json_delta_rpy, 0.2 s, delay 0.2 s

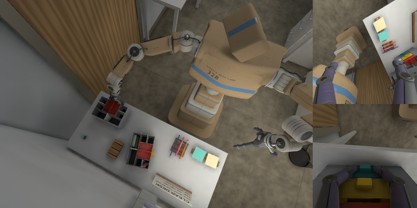R 438 -585 29, 23 2 -97, -3 100 1, 36, tips 0 -27 146, 0 26 146. L 370 211 384, -9 -27 -96, 90 -43 3, 126, tips 0 75 146, 0 -74 147. Base. Camera 680 -141 1316, -27 -14 -95, -45 89 0

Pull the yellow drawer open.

{"right": {"position": {"x": -17.4, "y": -0.2, "z": 25.4}, "rotation": {"roll": -0.2, "pitch": 0.5, "yaw": 0.0}, "grip": 0.32, "thumb": {"thumb_x": 0.0, "thumb_y": -1.0, "thumb_z": 0.0}, "index": {"index_x": 0.0, "index_y": 1.3, "index_z": 0.0}}, "left": {"position": {"x": 0.1, "y": -0.2, "z": 0.0}}}
